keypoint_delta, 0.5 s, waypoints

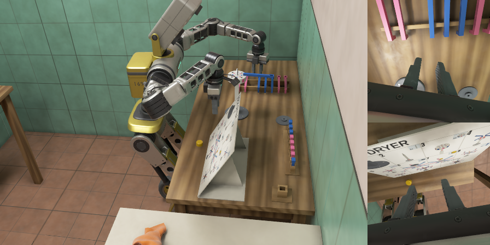R 65 848 1294, 0 100 0, -18 0 -98, 46. L 328 1018 1870, -1 100 0, 87 1 -49, 28. Base. Camera 1165, -5 58 82, 100 8 0

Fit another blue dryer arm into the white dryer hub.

R499500500502500500502500500 L517575534508500513498501486 B500500500
